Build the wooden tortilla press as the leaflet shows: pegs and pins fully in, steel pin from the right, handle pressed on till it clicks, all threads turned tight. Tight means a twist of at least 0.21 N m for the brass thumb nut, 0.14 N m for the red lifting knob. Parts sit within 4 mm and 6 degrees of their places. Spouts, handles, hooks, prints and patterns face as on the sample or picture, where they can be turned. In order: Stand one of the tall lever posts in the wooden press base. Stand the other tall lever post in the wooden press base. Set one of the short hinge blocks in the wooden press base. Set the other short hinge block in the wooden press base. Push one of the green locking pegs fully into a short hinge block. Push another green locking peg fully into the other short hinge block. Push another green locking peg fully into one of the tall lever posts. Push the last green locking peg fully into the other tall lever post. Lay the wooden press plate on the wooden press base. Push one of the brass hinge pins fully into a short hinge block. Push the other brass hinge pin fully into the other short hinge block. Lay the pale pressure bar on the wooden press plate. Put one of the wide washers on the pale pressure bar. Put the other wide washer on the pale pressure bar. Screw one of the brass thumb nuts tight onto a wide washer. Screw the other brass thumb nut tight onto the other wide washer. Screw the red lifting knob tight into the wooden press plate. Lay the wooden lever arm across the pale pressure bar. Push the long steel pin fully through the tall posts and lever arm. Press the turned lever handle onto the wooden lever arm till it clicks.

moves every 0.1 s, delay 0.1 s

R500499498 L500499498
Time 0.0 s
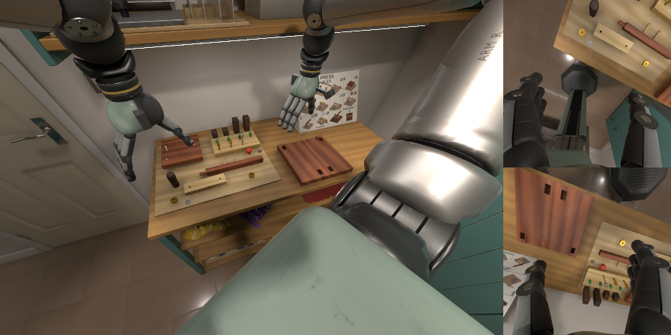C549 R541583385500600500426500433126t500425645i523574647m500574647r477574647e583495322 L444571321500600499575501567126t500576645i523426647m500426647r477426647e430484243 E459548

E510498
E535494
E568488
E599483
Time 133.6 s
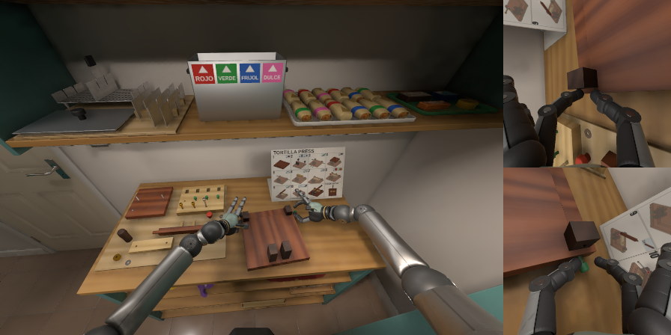C542 R557686378433557546514448584019t500482644i523603629m500519646r477602630e602617275 L485682361538566565495571430009t500514645i523398629m500487647r477401633e414636248 E500541

R496500502t500495501 Lm500501500
R496501503
R496501504t500496502
R495501504
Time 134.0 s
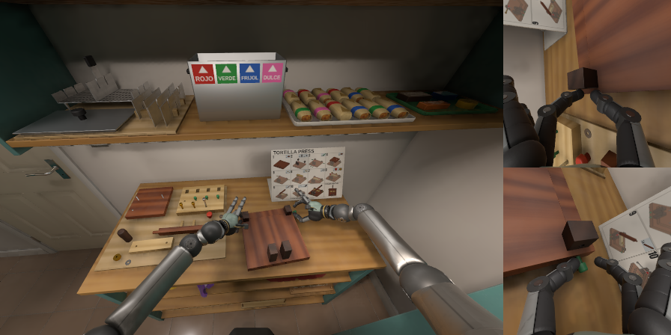C542 R557686379432557546514448584022t500479644i523603629m500519646r477602630e601617277 L485682362538566565495571430009t500514645i523398629m500488647r477401633e414636249 E500541

Lm500499500
hold
hold
hold
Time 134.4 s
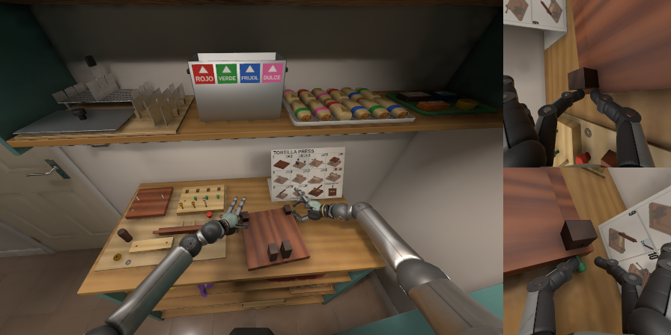C542 R556686380433558546513448584022t500479645i523603629m500519646r477602630e601616278 L485682362538566565495571430008t500514645i523398629m500489646r477401633e414636249 E500541

Lm500498501
hold
Lm500498502
R496501500 Lm500497502
R495501500
R493501501
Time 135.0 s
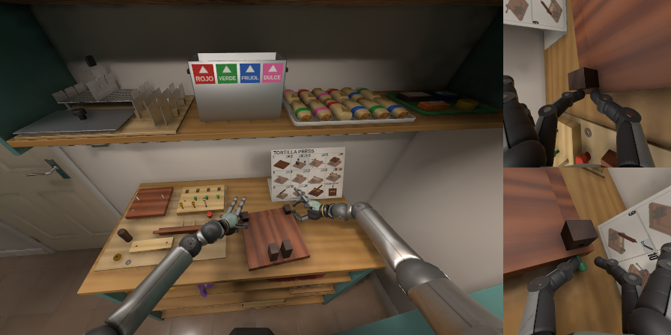C542 R556687381433558546514448584021t500479645i523603629m500519646r477602630e601616278 L485682362538566565495571430007t500514645i523398629m500489646r477401633e414636249 E500541

R491501502
R491500502 Lm500496502
hold
Lm500495502
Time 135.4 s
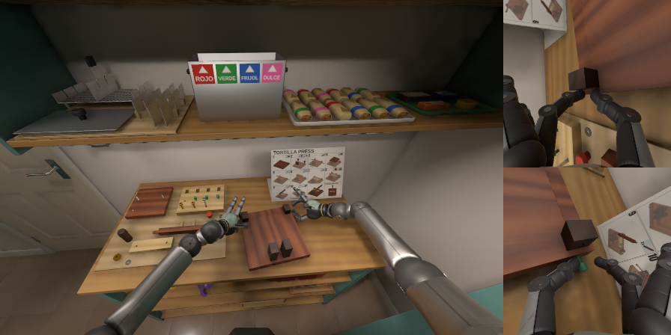C542 R555687382433558546513448584021t500480645i523603629m500519646r477602630e600616279 L484682362538566565495571430007t500514645i523398629m500490646r477401633e414636249 E500541

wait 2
Rt500495502 Lm500494503
R493500499
R492500500 Lm500493503
R490500501
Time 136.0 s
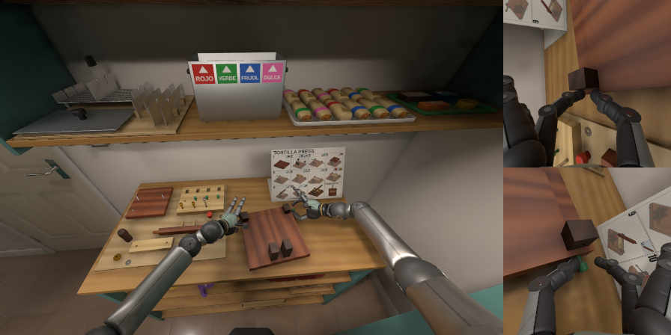C542 R555687382433558546513448584020t500481645i523603629m500519646r477602630e600616279 L484682362538566565495571430007t500514645i523398629m500489646r477401633e414636248 E500541

R488500502t500494502 Lm500493503
R487500502 Lm500492503
Rt500493502
hold
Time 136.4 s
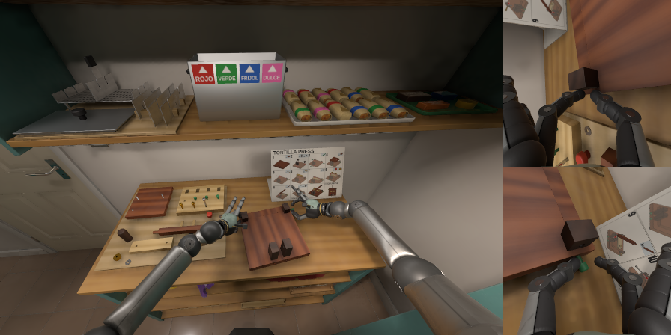C542 R554687383433558546513448584020t500481644i523603629m500519646r477602630e599616280 L484682362537566565496571430007t500514645i523398629m500490646r477401633e414636249 E500541

R489500500 Lm500491504
hold
Rt500492503 Lm500490504
hold
Lm500489504
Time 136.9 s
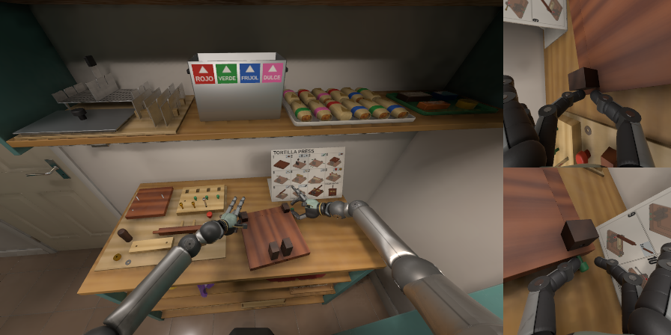C542 R554687383433558547513448584020t500481644i523603629m500519646r477602630e599616280 L484681362537566565496571430007t500514645i523398629m500490646r477401633e414636248 E500541

R490500499t500491503
R490500500
R489500501 Lm500489505
R489500502t500490503 Lm500489505
R489500502 Lm500488505
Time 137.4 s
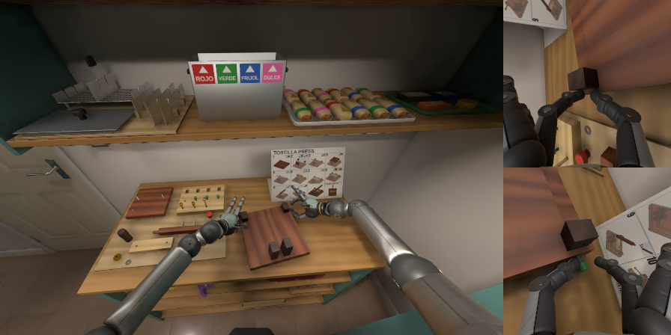C542 R554687384433558546513448584020t500480645i523603629m500519646r477602630e598615281 L484682362537566565496571430007t500514645i523398629m500489646r477401633e414636248 E500541

hold
hold
hold
Lm500487504
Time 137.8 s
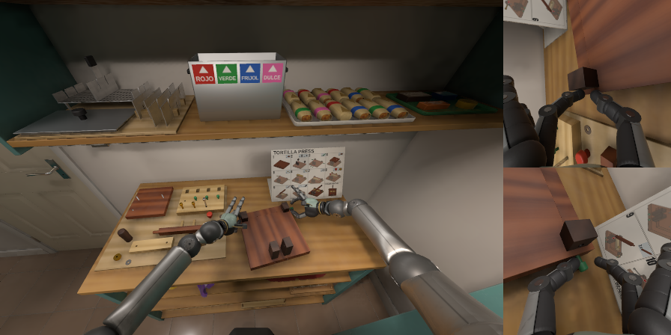C542 R554687384433558546513448584021t500480645i523603629m500519646r477602630e598615282 L484682362537566565496571430008t500514645i523398629m500489646r477401633e414636248 E500541

hold
R489501500t500490502
R488501501 Lm500487504
R487501501
R486501501
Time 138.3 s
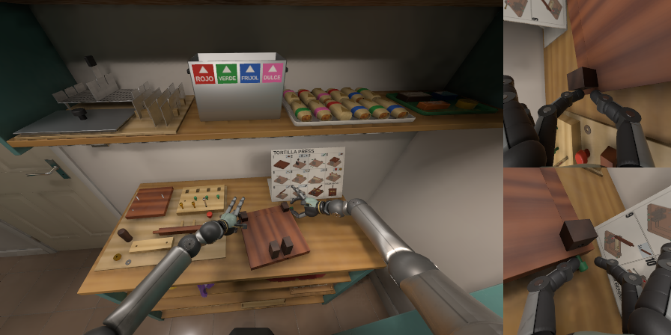C542 R554687385433558546513448584022t500479645i523603629m500519646r477602630e597615283 L483682362537566565496571430008t500514645i523398629m500488646r477401633e414636248 E500541

hold
Rt500491503
hold
Lm500487505
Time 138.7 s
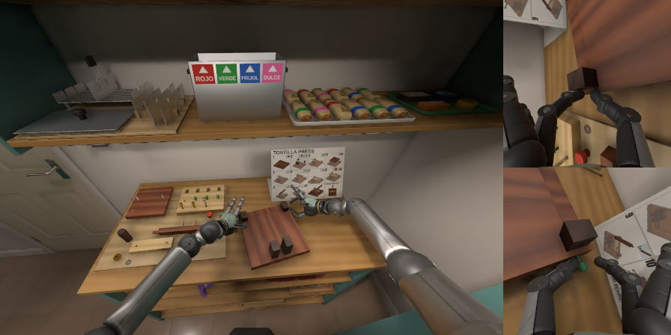C542 R553687386434558546513448584021t500480644i523603629m500519646r477602630e597614284 L483682362537566565496571430008t500514645i523398629m500488646r477401633e414636248 E500541

hold
Lm500486505
R489500497 L508500498
R490500496500500502500 L506500498500503499500
R491500491500502502500 L505500498500504499500
R492500488500503502500 L504499498500505500500
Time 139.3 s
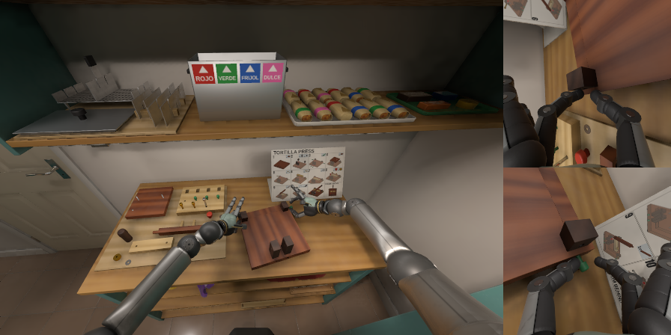C542 R553687385434558547513448584021t500480644i523603629m500519646r477602630e597615283 L483682361538566565495571430009t500514645i523398629m500487647r477401633e413636247 E500541

R492500485499503502500 L504499497501505500500
R493500483499503502500t500488504 L503498497501505500500
R492500481499503502500t500487504 L502499496500505499500m500489503
R492499481500503501500t500486504 L502498497500506499500m500491503
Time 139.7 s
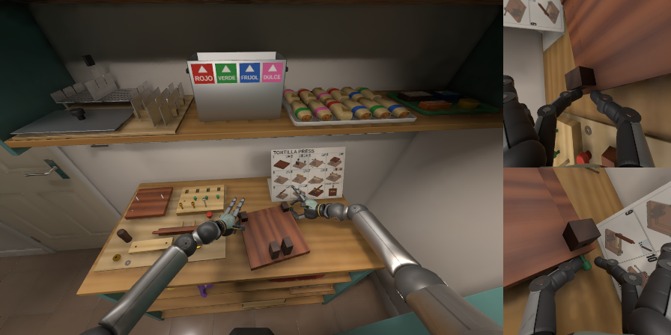C542 R554687382436558551519447583017t500484644i523603629m500519646r477602630e599619274 L483682360541566563491571430011t500514645i523398629m500485648r477401633e411635247 E500541

R492499481499503501500t500484504 L502497497500506500500m500492502
R492501481499503502500t500483504 L502498497500506500500
R491501480499503502500 L502499497501506499500m500492502
R491500480499503501500t500482504 L502499496501505499500m500492502
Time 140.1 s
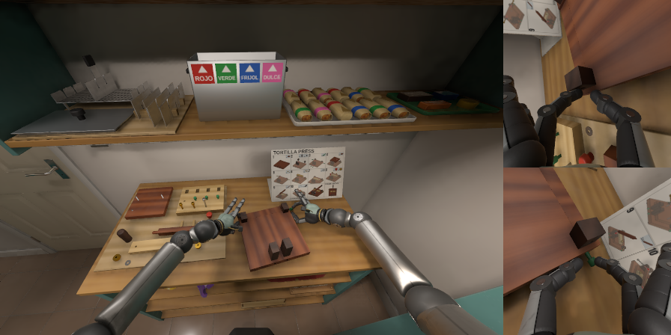C542 R554686377440558555524447581016t500484644i523603629m500519646r477602630e602623265 L482682359545567560487571431011t500514645i523398629m500486648r477401633e410634249 E500541

R490500482499502501500t500481504 L503499496500505499500m500493502
R490501483499502502500t500480504 L503498496500505500500
R490502484499502502500t500480504 L503498496500504500500m500494502
R490502486t500479504 L503499496500503499500m500494502
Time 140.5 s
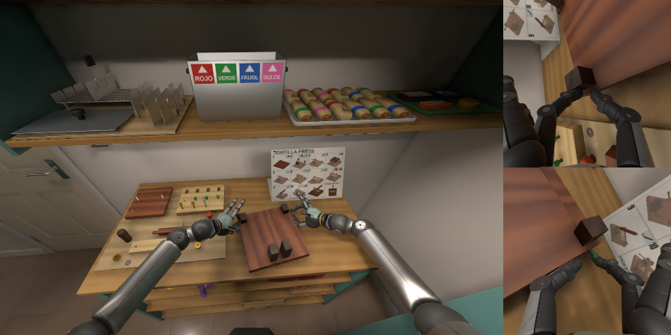C542 R555686372443558559529447580017t500484644i523603629m500519646r477602630e603625257 L481682359548566557483571432011t500514645i523398629m500486647r477401633e408633250 E500541

R490501489t500478504
Lm500494502
Rt500478503 L504498498500502500500m500494502
Rt500479503
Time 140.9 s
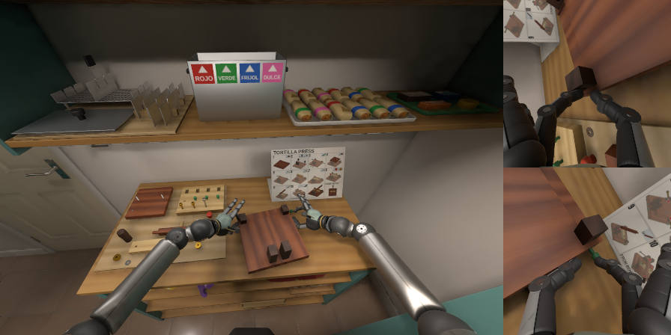C542 R555686371444557560530447579019t500482644i523603629m500519646r477602630e604626255 L481682358550566556482571432009t500514645i523398629m500487647r477401633e407633250 E500541

hold
R490503492
R490503492499500501500 L505500498
hold
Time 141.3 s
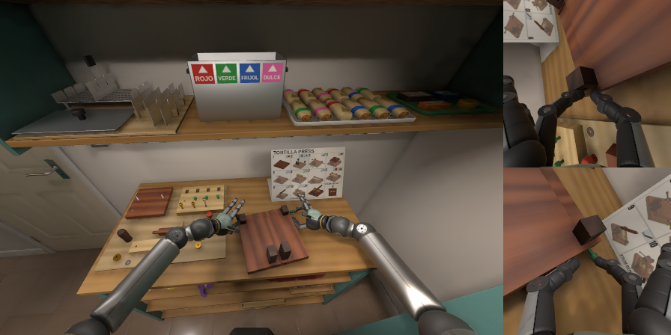C542 R555686371444557559530447579021t500480644i523603629m500519646r477602630e604626255 L481682358550566556481571432008t500514645i523398629m500489646r477401633e407633251 E500541

hold
Rt500482504
hold
Rt500483504 Lm500491504
hold
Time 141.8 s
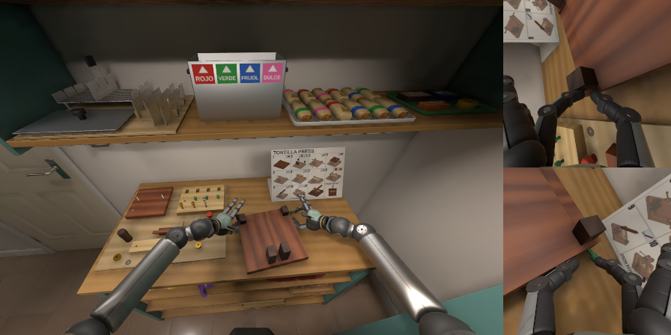C542 R555686370444558560530447579022t500479644i523603629m500519646r477602630e604626255 L481682359550566556481571432008t500514645i523398629m500489646r477401633e407633251 E500541

Rt500484503
R491504496t500485503 L505500498m500490504
R493504497 L503500498
R496504497 L501500497
R500503498t500486503 L498500497500500499500m500490504
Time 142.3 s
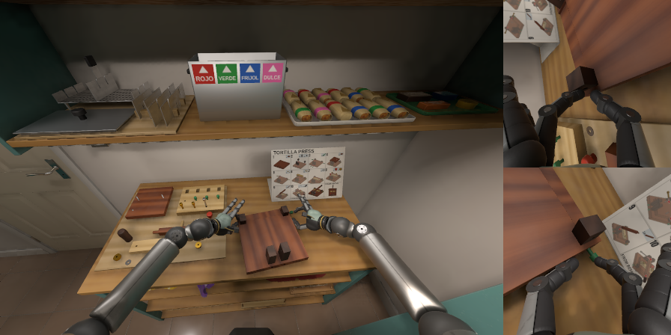C542 R555686370444558559530447580023t500478645i523603629m500519646r477602630e604626255 L481682359550566556481571432008t500514645i523398629m500488647r477401633e407633251 E500541

R504502498500498501500t500488503 L497499497500498499500
R509500500500496501500t500491502 L497499499500493500500m500492502
R513498502500494500500t500496501 L499499499500490500500
R512498507500493500500t500506499 L501500499500488500500m500501499
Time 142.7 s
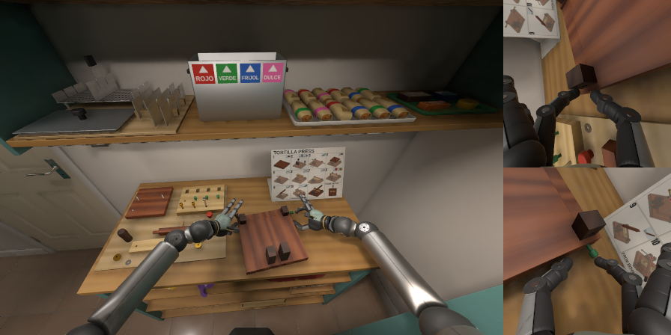C542 R558687371441557557527448581034t500467648i523603629m500519646r477602630e605625257 L480682358547566559486571431016t500514645i523398629m500480650r477401633e407633249 E500541

R507499510500493500500t500511498 L502500499500487500500m500506498
R501500513499494500500t500511497 L502500499500487499500m500508497
R497500515499494500500 L501499499501488499500
R495500516500494500500t500504499 L501500499501488499500
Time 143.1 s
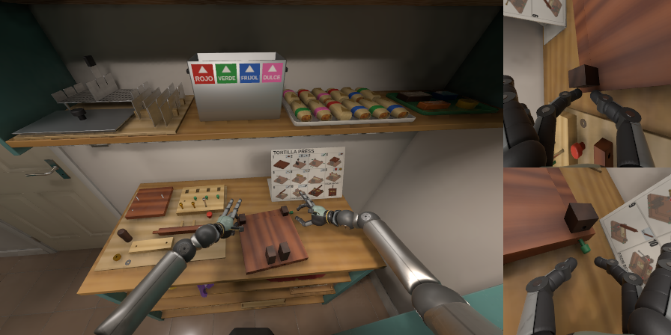C542 R560687375435557550519448583025t500476646i523603629m500519646r477602630e605620267 L480682358536566566500571430011t500514645i523398629m500486647r477401633e411636244 E500541

R496500515500495499500 L501500499501487499500
R497500510500496499500 L501499499501489499500
R496499505 L501499499501491499500
R497498502
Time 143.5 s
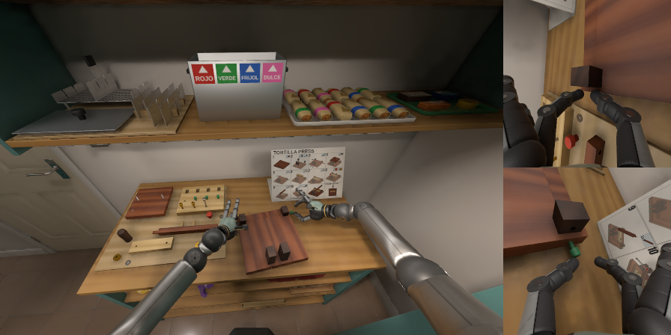C542 R559688381432558546513448585023t500478645i523603629m500519646r477602630e600615279 L481682358526565572513572431009t500514645i523398629m500487647r477401633e417638240 E500541

L499499499501498500500
R497498501t500502499
Rt500503499 L499500499
hold
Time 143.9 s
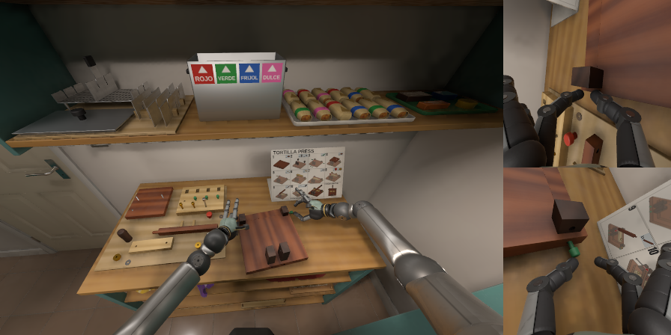C542 R558688381432558545513449585024t500477645i523603629m500519646r477602630e600614281 L481682359523564573515572432009t500514645i523398629m500487647r477401633e418638240 E500541

Rt500504499
R499498501 L500500502
R501498502 L501500505
R502497503t500505499 L501500504
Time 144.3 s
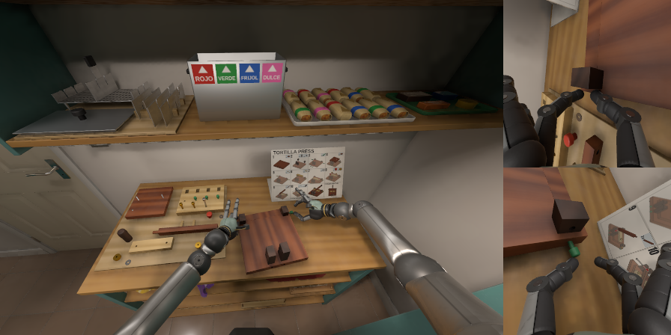C542 R559688381432558545513449585023t500477645i523603629m500519646r477602630e600614281 L481682359523564573515572432009t500514645i523398629m500487647r477401633e418638240 E500541

R503496504501500500500
R502496505
R500495505t500506499
Rt500501500
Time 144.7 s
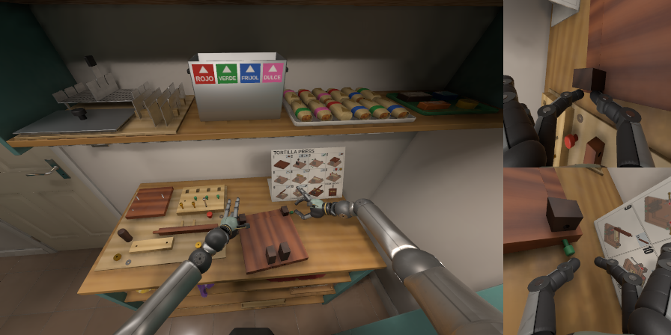C542 R560687383432557545512448584020t500481645i523603629m500519646r477602630e599612284 L482682360523564573515572432009t500514645i523398629m500487647r477401633e419639241 E500541

R499498499t500498500
hold
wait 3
R501499499
hold
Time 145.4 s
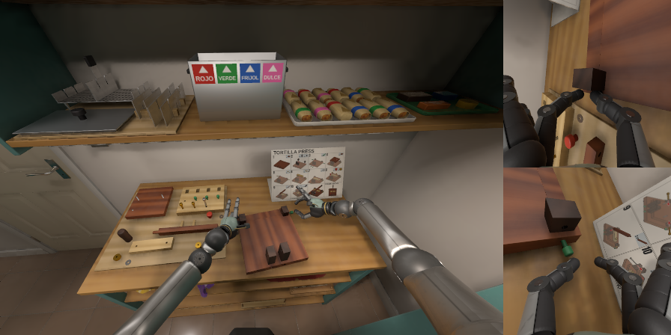C542 R560686384432557546513448584021t500479645i523603629m500519646r477602630e599612284 L482682360523564573515572432009t500514645i523398629m500487647r477401633e419639241 E500541

hold
R500499499
hold
hold
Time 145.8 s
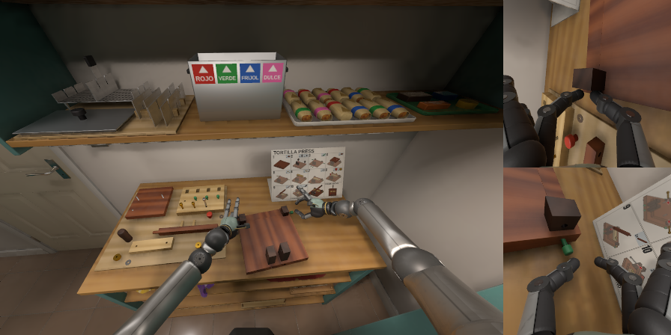C542 R560687384432558546513448585022t500479645i523603629m500519646r477602630e599612284 L482682360523564573515572432009t500514645i523398629m500487647r477401633e419639241 E500541

R498498499
R497498497
R497498496
R497499496
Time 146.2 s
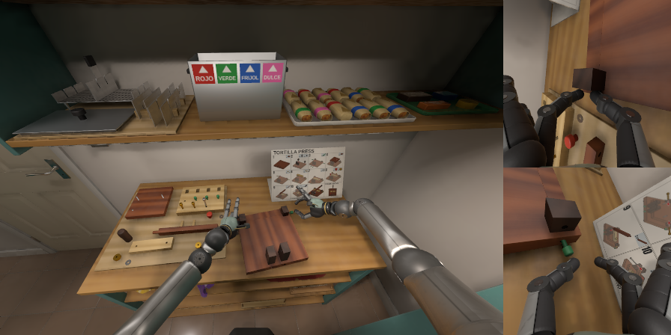C542 R560686383432557546513448584022t500479645i523603629m500519646r477602630e599612284 L482682360523564573515572432009t500513645i523398629m500487647r477401633e419639241 E500541

R496499497
R495499497
R495499498
R494499498
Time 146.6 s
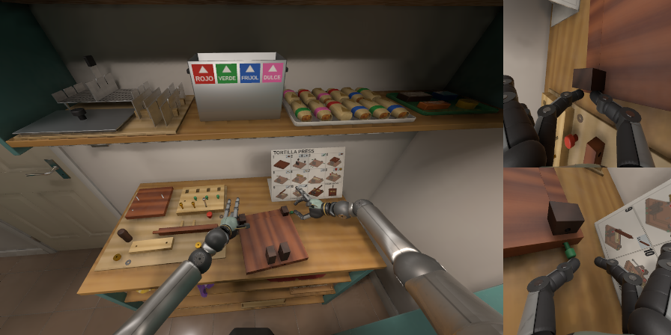C542 R559687383432558546513448584021t500480644i523603629m500519646r477602630e600614282 L481682360523564573515572432009t500513645i523398629m500487647r477401633e419639241 E500541

R493499497t500499501
R492498497
R490498497t500497502
R489498498t500496502
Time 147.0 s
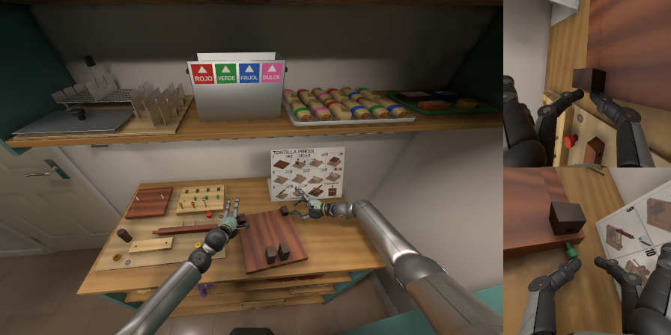C542 R558687382433558546512448584019t500482644i523603629m500519646r477602630e600614281 L481682360523564573515572432008t500513645i523398629m500487647r477401633e419638241 E500541

R487498497t500495502
R486498497t500494502
R485497496t500493503 Lt500502501
R485497496t500491503
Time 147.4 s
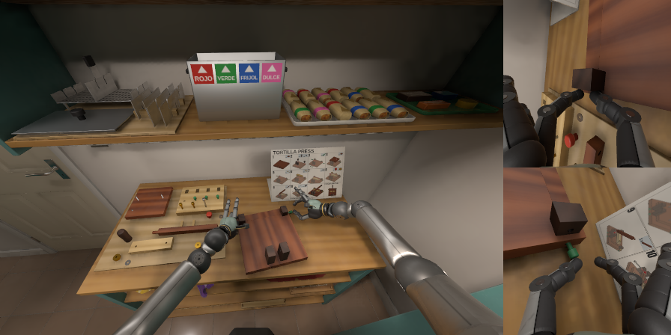C542 R557687382433559546513448584017t500484643i523603629m500519646r477602630e599615280 L480682360522564573515572432008t500513644i523398629m500487647r477401633e418638241 E500541

R487499496
Rt500490503
R491499497t500489503
Rt500488503
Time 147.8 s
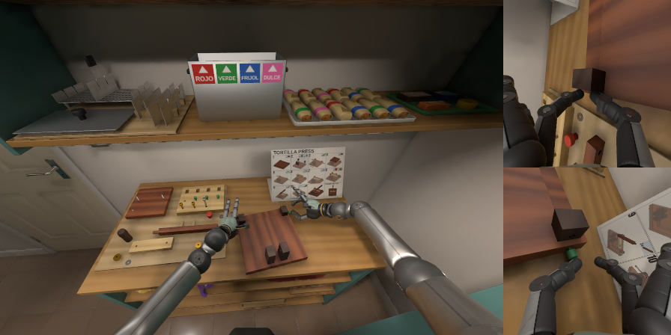C542 R555686382433558546513448584018t500483644i523603629m500519646r477602630e600616279 L481682360523564573515572432008t500513645i523398629m500487647r477401633e419638241 E500541

Rt500488503
Rt500488503 Lt500503502
hold
Rt500489503
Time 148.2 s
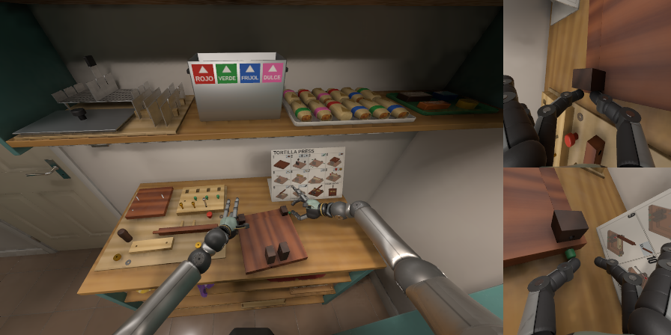C542 R555686382433558546513448584021t500480645i523603629m500519646r477602630e600616279 L481682360523564573515572432008t500513645i523398629m500487647r477401633e419638241 E500541

hold
hold
hold
hold
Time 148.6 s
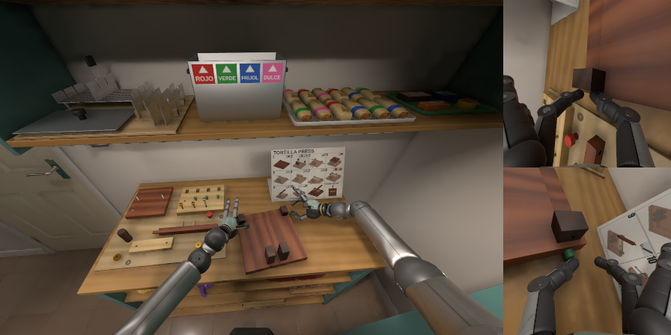C542 R555686382433558546513448584022t500478645i523603629m500519646r477602630e600616279 L481682360522564573515572432008t500513645i523398629m500487647r477401633e419638241 E500541

R492501497
R491501496 Lt500504501
R489501496
R488501495t500491502
R487501495t500491502
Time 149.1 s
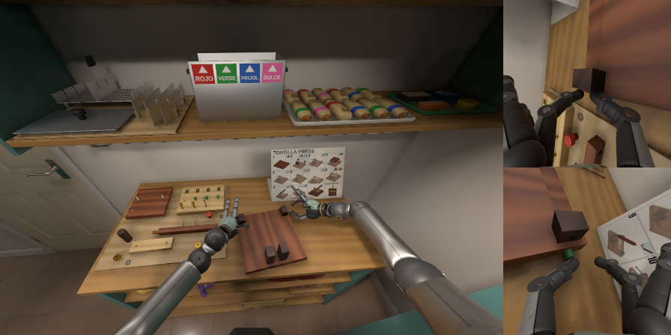C542 R554686381433558546513448584022t500479645i523603629m500519646r477602630e599616279 L480682360522564573515572432008t500513645i523398629m500487647r477401633e419638241 E500541

R486501495
R486501495
R485500494
hold
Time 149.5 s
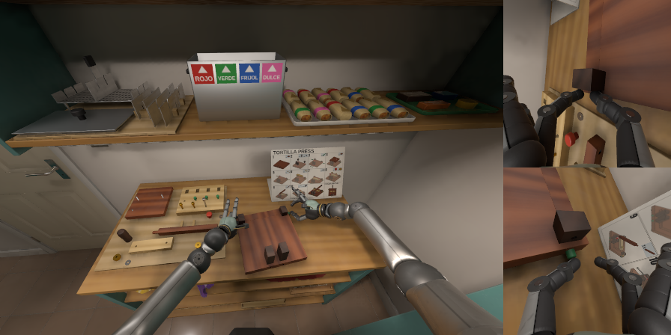C542 R554687381433558546513447584020t500481644i523603629m500519646r477602630e599617278 L480682360522564573515572432008t500513645i523398629m500487647r477401633e418638241 E500541

R499498499500500500500t500488503 L499499499500500500500
R499498500500499501500t500487504
Lt500504501
Rt500493502
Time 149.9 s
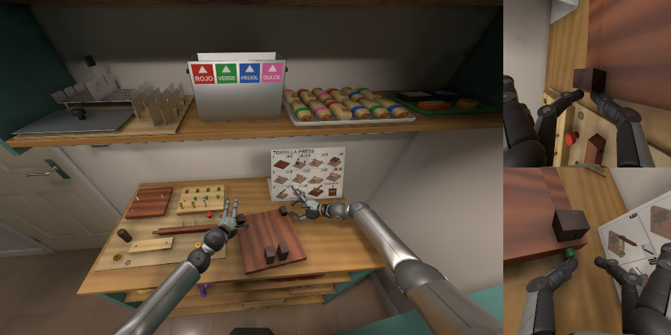C542 R554686381433558546512447584025t500476646i523603629m500519646r477602630e600617278 L480682360522565573514572432009t500514645i523398629m500487647r477401633e418638241 E500541

Rt500495501 Lt500503501
Rt500496501
R497499498499500501500t500497500
R500496499499500502500t500498500 L499500499
R504491500t500496500m500503500 L498500499t500502501
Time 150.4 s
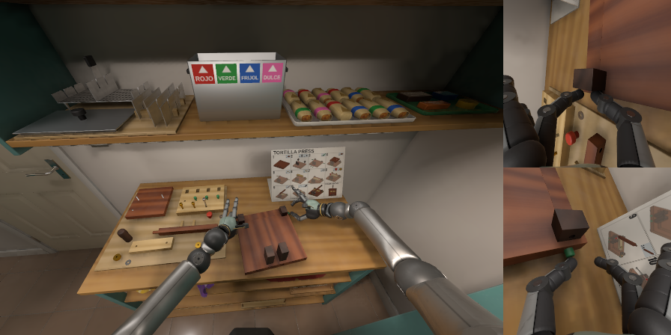C542 R554686381433558546512448584026t500475646i523603629m500519646r477602630e599616279 L480682360522565573515572432010t500515645i523398629m500487647r477401633e418638241 E500541

R506478501t500497500 L496500499
R506468501t500502499 L495500499
R505467500t500504499
R502473499 L499499501500501500500
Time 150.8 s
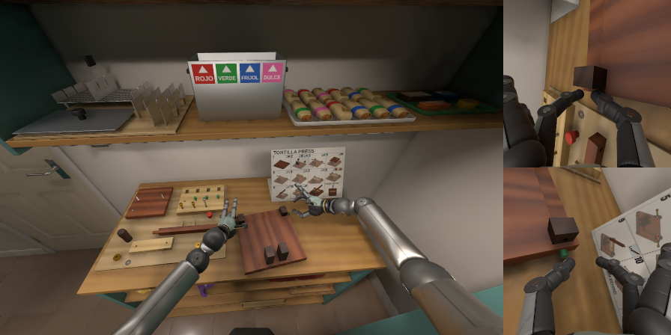C542 R557678382432557546513448584031t500472646i523603629m500521646r477602630e603615278 L479682360522565573515572432010t500515645i523398629m500487647r477401633e418638241 E500541

R501483499t500503499 L501499503500503500500t500501501
L503499504500503500500
L504500504500503500500
L505500503500503500500t500501500
